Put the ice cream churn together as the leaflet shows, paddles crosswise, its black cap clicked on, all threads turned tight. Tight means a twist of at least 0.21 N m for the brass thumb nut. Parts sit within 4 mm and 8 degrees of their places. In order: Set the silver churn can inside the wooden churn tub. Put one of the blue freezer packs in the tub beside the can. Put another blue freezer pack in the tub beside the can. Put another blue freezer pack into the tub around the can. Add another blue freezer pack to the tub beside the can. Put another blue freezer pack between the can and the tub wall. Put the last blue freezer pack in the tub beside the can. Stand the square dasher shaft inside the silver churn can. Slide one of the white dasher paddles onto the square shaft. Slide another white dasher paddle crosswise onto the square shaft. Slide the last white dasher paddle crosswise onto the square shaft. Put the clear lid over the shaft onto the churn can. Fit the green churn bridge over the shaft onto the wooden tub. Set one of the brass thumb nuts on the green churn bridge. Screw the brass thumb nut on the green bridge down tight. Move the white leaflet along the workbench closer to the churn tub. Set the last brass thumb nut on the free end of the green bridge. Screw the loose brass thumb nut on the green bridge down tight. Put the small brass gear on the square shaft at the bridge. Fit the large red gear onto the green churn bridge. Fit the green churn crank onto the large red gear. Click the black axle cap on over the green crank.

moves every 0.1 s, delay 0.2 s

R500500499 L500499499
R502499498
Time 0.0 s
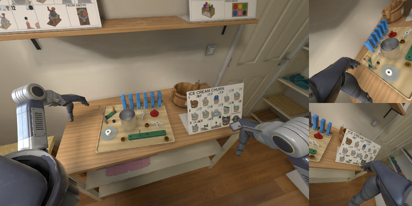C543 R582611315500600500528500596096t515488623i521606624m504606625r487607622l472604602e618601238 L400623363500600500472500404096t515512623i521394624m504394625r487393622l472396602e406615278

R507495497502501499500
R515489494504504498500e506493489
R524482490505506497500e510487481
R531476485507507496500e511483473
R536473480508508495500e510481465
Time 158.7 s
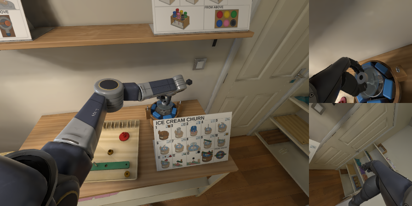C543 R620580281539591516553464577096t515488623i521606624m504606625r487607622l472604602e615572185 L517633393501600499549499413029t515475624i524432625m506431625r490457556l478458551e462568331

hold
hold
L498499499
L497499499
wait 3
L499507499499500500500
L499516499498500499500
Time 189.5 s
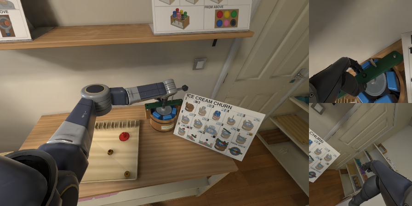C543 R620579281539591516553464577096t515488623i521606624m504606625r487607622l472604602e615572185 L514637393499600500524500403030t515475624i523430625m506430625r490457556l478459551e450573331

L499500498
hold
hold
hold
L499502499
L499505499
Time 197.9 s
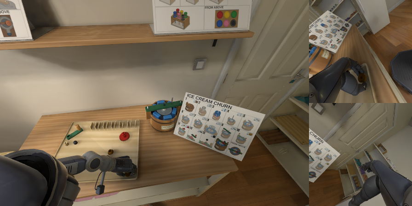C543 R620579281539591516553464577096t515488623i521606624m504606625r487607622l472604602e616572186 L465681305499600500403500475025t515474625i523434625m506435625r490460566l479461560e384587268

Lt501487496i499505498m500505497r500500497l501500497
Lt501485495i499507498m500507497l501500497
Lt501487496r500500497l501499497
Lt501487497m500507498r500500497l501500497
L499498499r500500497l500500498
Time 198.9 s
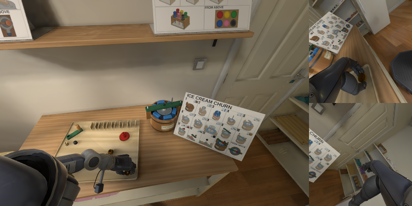C543 R620579281539591516553464577096t515488623i521606624m504606625r487607622l472604602e616572186 L465676306499600500403499475021t515472624i524434625m506436625r491460559l479460554e383585267

L511473540500486500500r499499499l500499499
L512474542500485500500
L512475542500484500500
L512475542500484500500m500507497r500499499l500499499
L511475542501484500500
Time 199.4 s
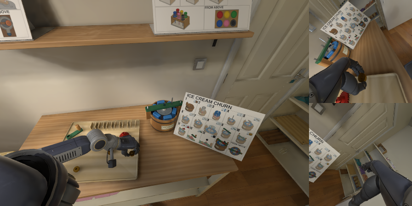C543 R620579281539591516553464577096t515488623i521606624m504606625r487607622l472604602e616572186 L471661326499600500413499451021t515472624i524435625m506436625r490459557l478459552e385589272

L511475542501484500500
L512475542501485500500e516503533
L512475542501485500500e517498536
L511474542501484500500e519496536
L512474542500484500500e521494536
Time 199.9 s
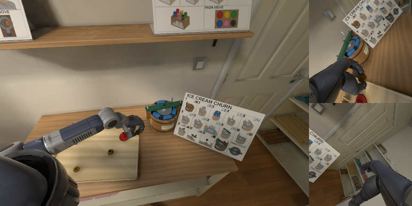C543 R620579281539591516553464577096t515488623i521606624m504606625r487607622l472604602e616572186 L478648350499600500431499427021t516472624i524435625m506436625r490458556l478458551e393594287

L512475542501485500500e523490536
L512475541501485500500e524487535
L511475541501485500500e525485533
L511476539501486500500e526484530
L509480536501487500500e526485526
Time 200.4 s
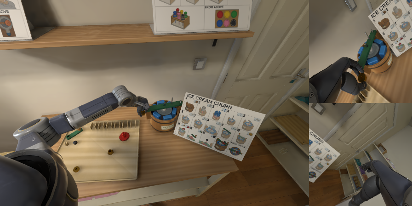C543 R620579281539591516553464577096t515488623i521606624m504606625r487607622l472604602e616572185 L484634374499600499456499410021t516472624i524435625m506436625r490458556l478458551e405589307

L506489525501490500500
L504498513500494500500
L501502505
L499502500501500500500
hold
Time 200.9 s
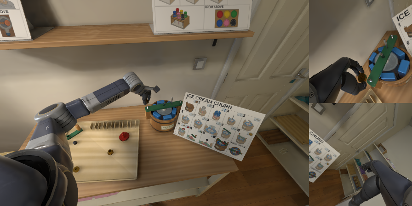C543 R620579281539591516553464577096t515488623i521606624m504606625r487607622l472604602e616572185 L489627389499600499473499404021t516472624i524435625m506436625r490458556l478458551e416583318

hold
hold
L501505497
L503509495499500500500
L503509495
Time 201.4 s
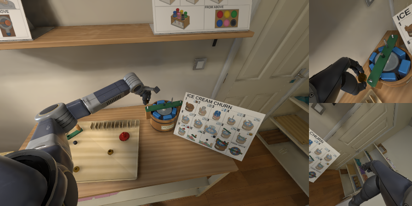C543 R620579281539591516553464577096t515488623i521606624m504606625r487607622l472604602e616572185 L489628389499600500473500404021t516472624i524435625m506436625r490458556l478458551e417584318

L501508496
L500507497
L499506498
L499506499
L499506499
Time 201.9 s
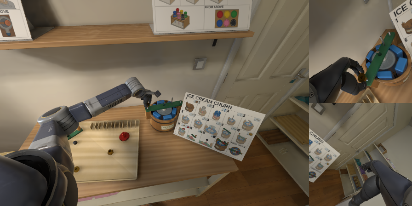C543 R620579281539591516553464577096t515488623i521606624m504606625r487607622l472604602e616572185 L490633387499600499473499404021t516472624i524435625m506436625r490458556l478458551e417587317

hold
hold
hold
hold
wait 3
L499502499
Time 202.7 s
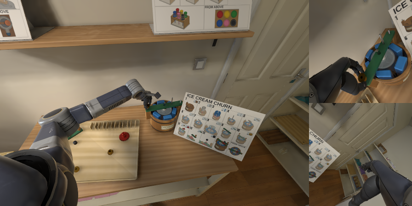C543 R620579281539591516553464577096t515488623i521606624m504606625r487607622l472604602e616572185 L490635387499600499473499404021t516472624i524435625m506436625r490458556l478458551e418588317

L499505499
hold
hold
hold
L499500499499517500500e493492499
L498500499499534500500e488487498
